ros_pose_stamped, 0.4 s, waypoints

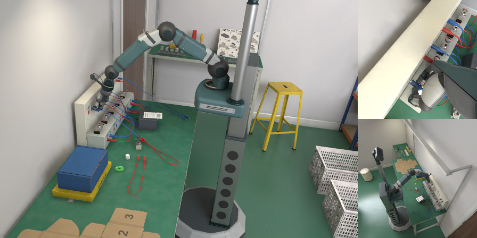R 669 237 987, 23 67 -71, 12 -74 -66, 6, tips 19 32 107, 18 60 108, 7 45 63. Base. Camera -44 1718 1824, 15 -87 -47, -97 -21 8
pose: {position: {x: 0.6695, y: 0.2372, z: 0.9868}, orientation: {x: -0.924, y: -0.016, z: -0.128, w: 0.359}}
gripper: {position: 0.0057}
thumb: {thumb_x: 0.0189, thumb_y: 0.0318, thumb_z: 0.1067}
index: {index_x: 0.0180, index_y: 0.0601, index_z: 0.1080}
middle: {middle_x: 0.0065, middle_y: 0.0448, middle_z: 0.0630}
base: {forward: 0.0000, left: 0.0000, turn_left: 0.000}

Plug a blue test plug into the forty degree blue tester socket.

pose: {position: {x: 0.6643, y: 0.2367, z: 0.9859}, orientation: {x: -0.924, y: -0.002, z: -0.131, w: 0.360}}
gripper: {position: 0.0082}
thumb: {thumb_x: 0.0179, thumb_y: 0.0302, thumb_z: 0.1067}
index: {index_x: 0.0178, index_y: 0.0638, index_z: 0.1076}
middle: {middle_x: 0.0065, middle_y: 0.0435, middle_z: 0.0727}
